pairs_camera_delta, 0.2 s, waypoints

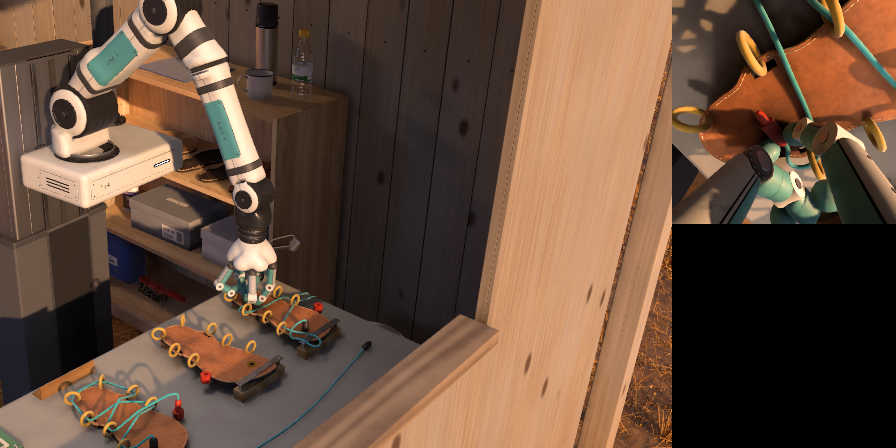R -187 164 1801, -7 90 43, -48 35 -80, 37, tips 0 25 107, 12 -4 148, 16 22 108, -16 21 108, -11 -3 148. Base. Camera 975, 7 -90 -43

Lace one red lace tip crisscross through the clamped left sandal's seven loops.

position x=+0 y=+1 z=+0 rotation rx=+0.1 ry=+0.0 rz=-0.1 grip=-1 thumb thumb_x=+0 thumb_y=+0 thumb_z=+2 index index_x=-3 index_y=+1 index_z=+0 middle middle_x=+0 middle_y=-1 middle_z=+0 ring ring_x=+0 ring_y=+0 ring_z=+0 little little_x=+5 little_y=+1 little_z=-2 | base forward=+0 left=+0 turn_left=+0.0
